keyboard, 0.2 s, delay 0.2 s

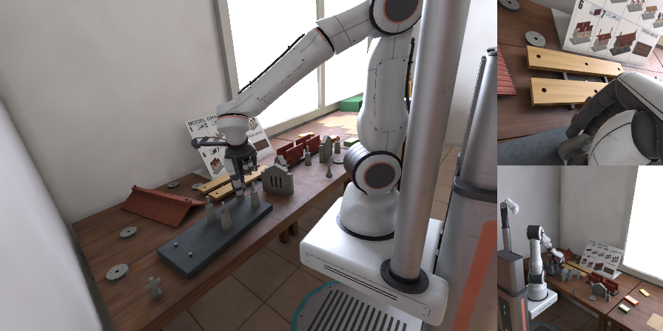R -84 383 734, 1 100 -8, -7 8 99, 17, tips 21 45 176, 34 83 179, 8 84 178, -15 61 80, -31 59 73. Base. Camera 1255, -5 38 92, 99 13 0

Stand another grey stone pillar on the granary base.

> d1 f5 x15
